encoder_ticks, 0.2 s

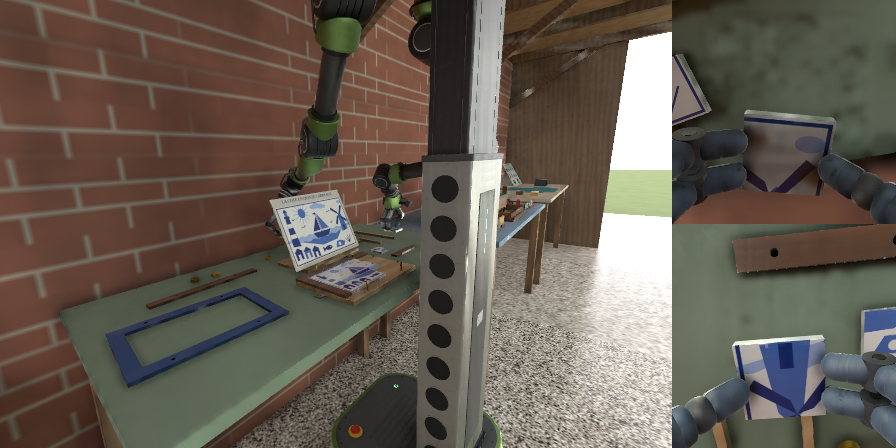R joints -7 -31 113 -40 -88 -80, 250 -273 69, -1 0 -100, 0 100 0, 42, tips 0 -29 129, 12 30 131, -12 30 131. L joints -28 31 43 -39 -85 -71, 583 35 65, 0 0 -100, 28 96 0, 42, tips 0 29 129, 12 -30 131, -12 -30 131. Torso joints 779. Base. Camera -388 800 358, 65 -73 -21, -75 -66 -3
1974,1694,3331,1595,1045,1139,42,0,-29,129,12,30,131,-12,30,131,1732,2401,2539,1601,1080,1238,42,0,29,129,12,-30,131,-12,-30,131,779,0,0,2048

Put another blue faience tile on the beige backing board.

1972,1695,3332,1596,1042,1139,27,0,-10,119,12,15,125,-12,14,125,1732,2401,2538,1601,1080,1237,28,0,11,120,12,-15,125,-12,-15,125,802,0,0,2048
